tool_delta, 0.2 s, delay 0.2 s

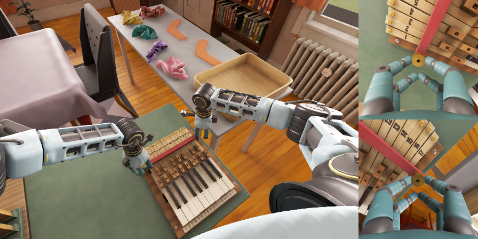R 103 644 423, 7 100 -2, 25 0 97, 20, tips 18 -19 131, 19 18 131, -19 7 128, -19 -8 128. L -153 644 262, -4 100 -7, 82 0 -57, 20, tips 18 19 131, 19 -18 130, -19 -6 128, -19 7 127. Base. Camera 730, 0 79 61, 100 0 0

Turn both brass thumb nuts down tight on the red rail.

R509485499509500617486t500500500i500500500m500501500r500500501 L509483499509500618486t500500500i500501499 B500500500
